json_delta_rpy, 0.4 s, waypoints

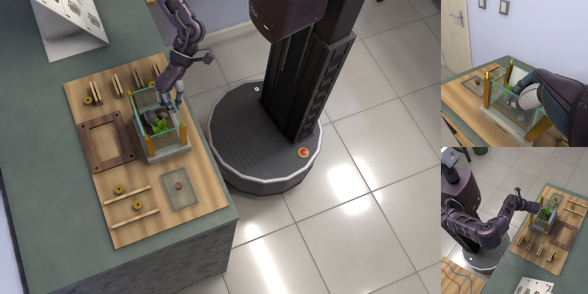R 458 105 1001, 10 47 -88, 99 4 13, 0, tips 13 33 105, 17 46 106, 4 44 104, -11 40 102, -23 41 91. Base. Camera 690 669 2066, -23 -34 -91, -85 52 2

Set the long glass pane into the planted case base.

{"arm": {"position": {"x": -0.1, "y": 0.1, "z": -0.2}, "grip": 0.08, "thumb": {"thumb_x": 0.1, "thumb_y": -4.8, "thumb_z": 0.3}, "index": {"index_x": 0.3, "index_y": 4.5, "index_z": 0.0}, "middle": {"middle_x": 0.0, "middle_y": 5.0, "middle_z": 0.0}, "ring": {"ring_x": 0.1, "ring_y": 4.8, "ring_z": 0.2}, "little": {"little_x": 0.0, "little_y": 4.1, "little_z": 0.0}}}
